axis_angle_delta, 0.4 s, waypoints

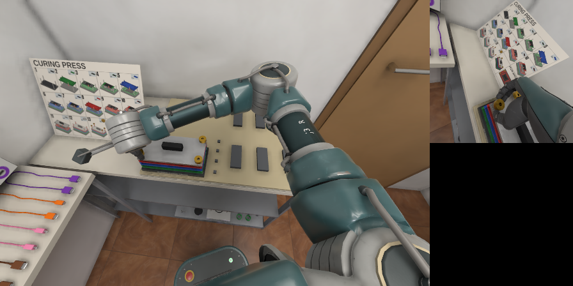R 484 124 111, 1 0 -100, 96 29 1, 26, tips 15 27 123, 24 67 125, 7 69 125, -10 43 56, -22 41 51. Base. Head -17 53. Camera 124 -24 570, 57 -17 -80, -29 -96 0

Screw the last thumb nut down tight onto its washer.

position: 0.0 0.0 0.0; rotation: 0.00 -0.01 1.00 43.5; gripper: 2.8; thumb: 0.0 -0.1 0.0; index: 0.0 0.2 0.0; middle: 0.0 0.0 0.0; ring: 0.0 -0.1 0.2; little: 0.0 -0.1 0.2
base: 0.0 0.0 0.1
head: 0.1 0.0
